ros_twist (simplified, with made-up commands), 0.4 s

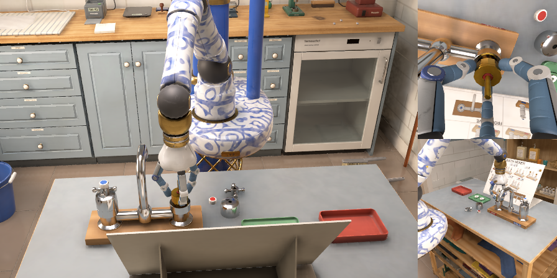R 542 -125 948, 1 0 -100, 31 95 0, 40, tips 0 -27 145, 25 13 146, -24 14 146. Base. Camera 1412 -102 1616, -86 5 -51, 6 100 -1

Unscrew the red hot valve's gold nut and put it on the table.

twist: {linear: {x: 0.001, y: -0.001, z: 0.001}, angular: {x: 0.02, y: 0.01, z: -1.91}}
gripper: {position: 0.040}
thumb: {thumb_x: 0.000, thumb_y: 0.000, thumb_z: 0.000}
index: {index_x: 0.003, index_y: 0.003, index_z: -0.002}
middle: {middle_x: -0.002, middle_y: 0.002, middle_z: -0.001}
cmd_vel: {linear: {x: 0.000, y: 0.000}, angular: {z: 0.000}}
